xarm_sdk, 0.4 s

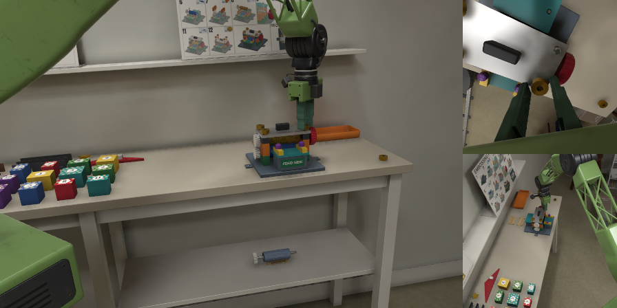R 940 -115 111, 0 0 -100, 99 -16 0, 31. Base. Camera -22 -498 382, 79 53 -32, 54 -84 -5
arm.set_servo_cartesian([940.1, -115.2, 111.0, -179.9, 0.1, 80.9])
arm.set_gripper_position(253)
base.move(0.0, 0.0, 0.0)

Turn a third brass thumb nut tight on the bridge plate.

arm.set_servo_cartesian([939.9, -115.1, 110.9, -180.1, -0.3, 118.2])
base.move(-0.1, 0.1, 0.0)
